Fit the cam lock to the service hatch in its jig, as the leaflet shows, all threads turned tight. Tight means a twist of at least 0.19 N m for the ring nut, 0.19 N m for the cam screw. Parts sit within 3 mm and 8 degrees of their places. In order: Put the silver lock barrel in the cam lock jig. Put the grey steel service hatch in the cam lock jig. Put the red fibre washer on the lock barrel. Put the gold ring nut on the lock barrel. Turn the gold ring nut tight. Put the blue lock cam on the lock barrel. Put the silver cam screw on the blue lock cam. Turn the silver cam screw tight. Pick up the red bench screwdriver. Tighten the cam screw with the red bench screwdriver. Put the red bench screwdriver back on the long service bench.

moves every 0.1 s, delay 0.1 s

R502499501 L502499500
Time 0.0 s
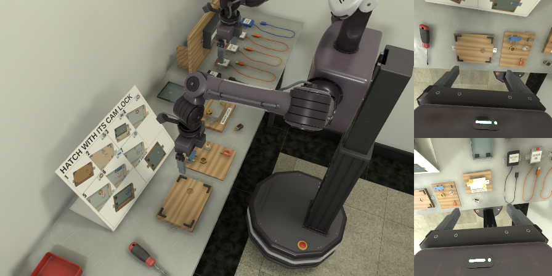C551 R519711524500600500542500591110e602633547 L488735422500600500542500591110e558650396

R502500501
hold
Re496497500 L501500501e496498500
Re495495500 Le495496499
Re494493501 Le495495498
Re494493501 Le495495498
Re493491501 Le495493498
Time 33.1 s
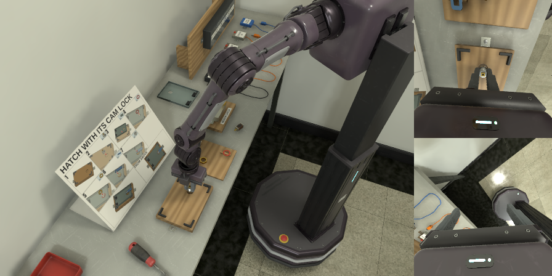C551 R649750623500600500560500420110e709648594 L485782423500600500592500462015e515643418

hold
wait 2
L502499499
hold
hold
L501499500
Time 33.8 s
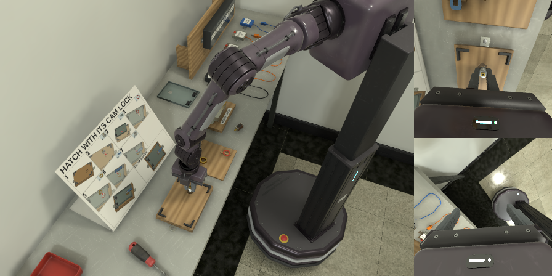C551 R649750623500600500560500420110e708648594 L486782422500600500592500462015e515643418

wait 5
L500500500
L500502500
L500503500501499500500
L501504500
L501505499
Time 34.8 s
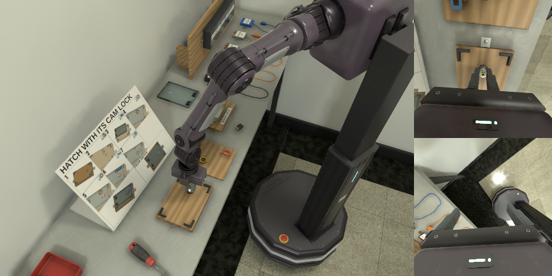C551 R649750623500600500560500420110e709648594 L485783423500600501593500462015e515643418

L501505499
L501505500
L501504500
L501502500
hold
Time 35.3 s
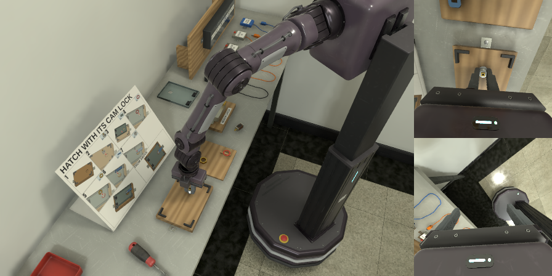C551 R649750623500600500560500420110e709648594 L485786423500600501593500462015e513646420

hold
L501501500500500500513
hold
hold
hold
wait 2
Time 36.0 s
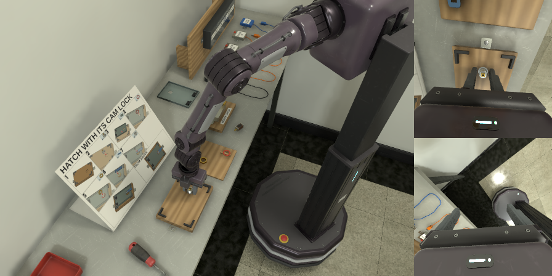C551 R649750623500600500560500420110e708648594 L485787423500600501593500462028e513646420

L501493499500501500500
L501481500500503500500
L502473511500507500500
L506474530500513500500e514486488
L508479547500518500500
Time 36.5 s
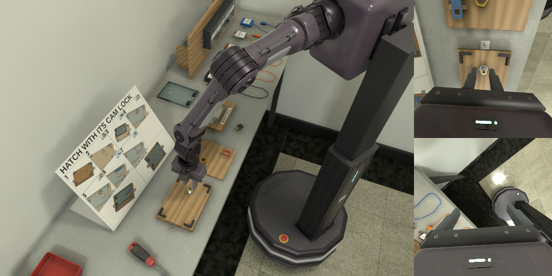C551 R649750623500600500560500420110e709648594 L486778427500600500589500455028e516641417

L508487556500520500500
L508494559500520500500
L509498560500520500500
L509499560500520500500
L509500559500520500500
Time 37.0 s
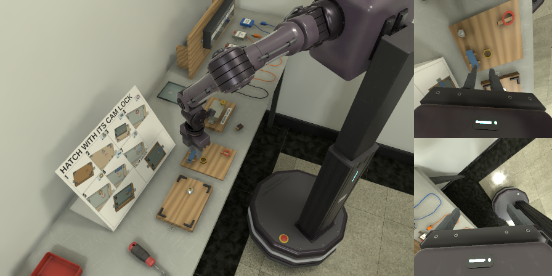C551 R649750624500600500560500420110e709649594 L490773459500600500566500425028e515643418

L509500559500520500500
L510500559500520500500
L509499560500520500500
L508499560500520500500e481522539
L506500559500519500500e482519545
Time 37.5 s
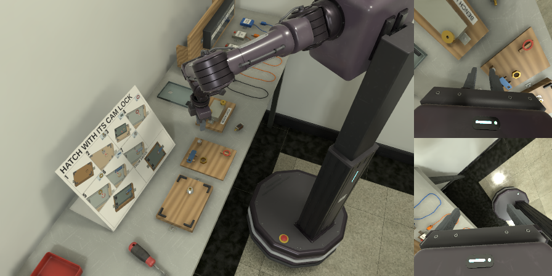C551 R649750623500600500560500420110e709648594 L495773496501600500528500404028e502658437

L502500559500519501500
L494500557500520500500
L481499554500520500500
L467499546501520500500
L456500535501520500500
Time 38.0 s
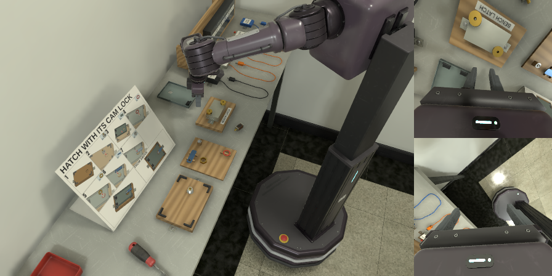C551 R649750624500600500560500420110e709648593 L490773524500600500494500400028e497665458

L452502524500518500500
L455507518500517501500
L465513513501515501500
L478520508501511501500
L490522503500508501500
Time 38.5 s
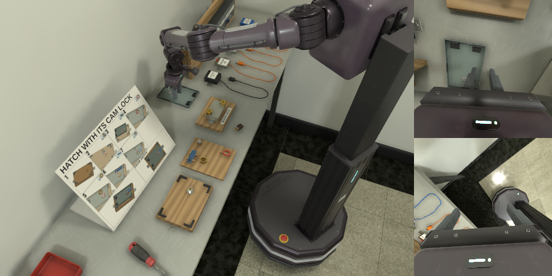C551 R649750624500600500560500420110e709648593 L466780537500600500461500408028e499670482

L497519500
L500513498
hold
hold
hold
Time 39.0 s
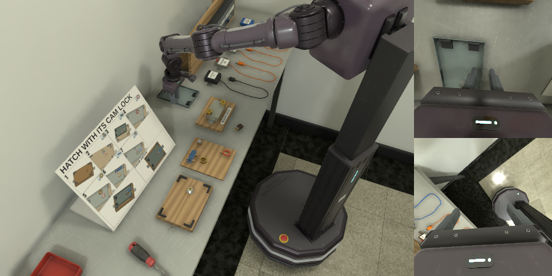C551 R649750624500600500560500420110e709648593 L466786537500600500458500409028e501674486

hold
hold
L500499498
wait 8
L501500499
L500501500
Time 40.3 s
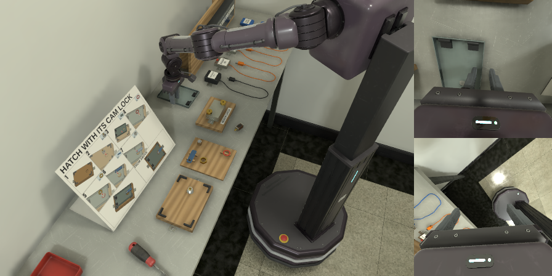C551 R649750624500600500560500420110e709648593 L465786537500600500458500409028e501674486

L500501501
L500501501
L500502500
L500503499
L500503499
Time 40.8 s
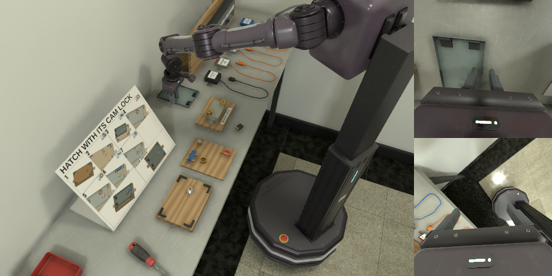C551 R649750624500600500560500420110e709648593 L465787538500600500458500409028e502675488

L501503499
L501504499
L501504498
L501503498
L501503498
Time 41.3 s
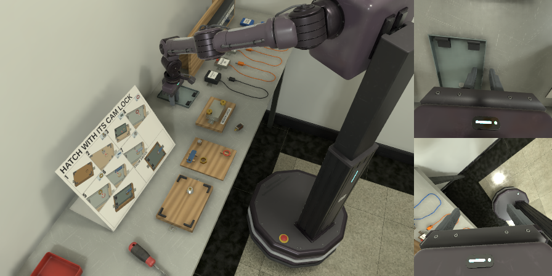C551 R649750624500600500560500420110e709648593 L465790538500600500458500409028e503677490

L501504499
L501504499
L501503499
L501499499
hold
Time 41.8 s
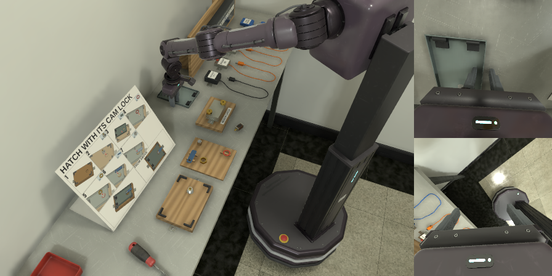C551 R649750623500600500560500420110e709648593 L465791538500600500458500409028e504678491

hold
hold
hold
hold
L501499498501500500472
hold
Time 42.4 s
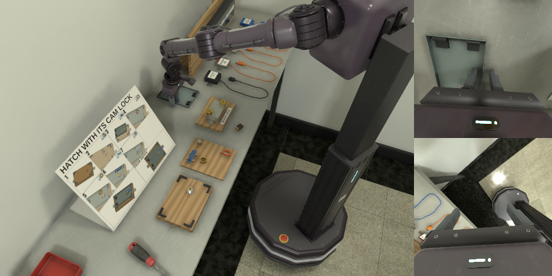C551 R649750624500600500560500420110e709648593 L465791538500600500458500409028e504677491

hold
hold
hold
L501499499
L501494499
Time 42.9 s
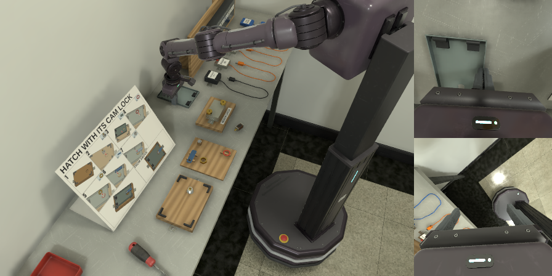C551 R649750624500600500560500420110e709648593 L465791538500600501458500409002e503677490

L501482499
L502470495500502500500
L506461485500507499500
L510462472501511499500
L514472459501514499500
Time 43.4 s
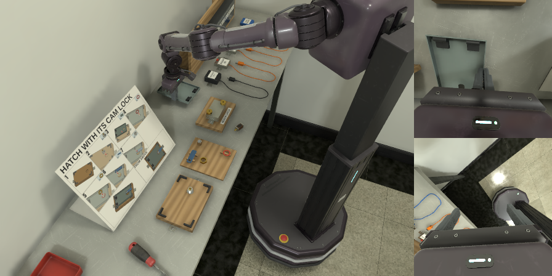C551 R649750624500600500560500420110e709648593 L466778534500600500451500413002e497667475

L517484451501517499500
L518491449501518499500
L519495450501518499500
L519498449501518499500
L519499449500517500500
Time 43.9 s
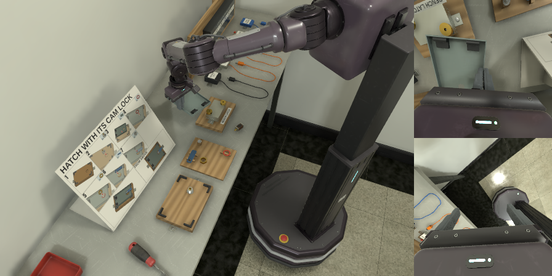C551 R649750623500600500560500420110e709648593 L474771509500600501427501431002e497660452

L519498449500517500500
L517498448501518499500
L515499447501518499500
L511499447500518499500
L505499446500517499500
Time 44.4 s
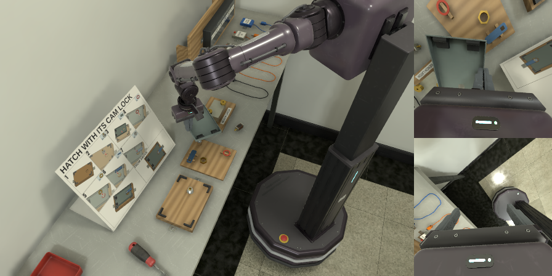C551 R649750623500600500560500420110e709648593 L484772478500600501407500463002e508650426

L499499446501517499500
L494499447501518499500e515489482
L490499447500518499500e513493486
L485499448500518499500
L483499449500518499500
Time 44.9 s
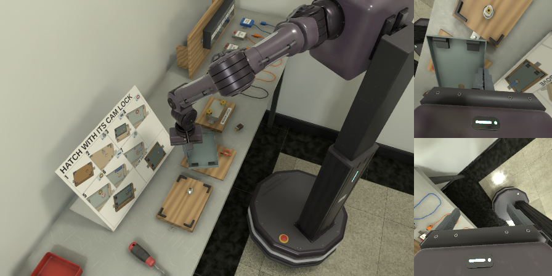C551 R649750623500600500560500420110e709648594 L481772451501600501400501493002e516644417

L482499449500517500500
L481500452500517500500
L483502455499516500500
L486506463499514500500
L490511473500511499500
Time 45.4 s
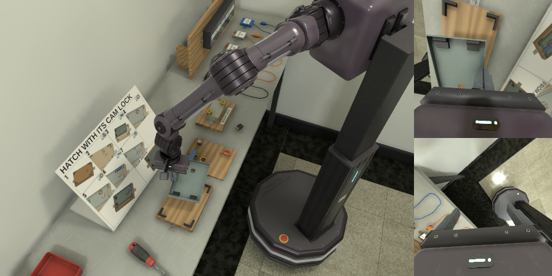C551 R649750623500600500560500420110e709648594 L471773424502600501404502527002e516643417

L494514482500508499500
L499514492499504500500
L502510498
L502504500
hold
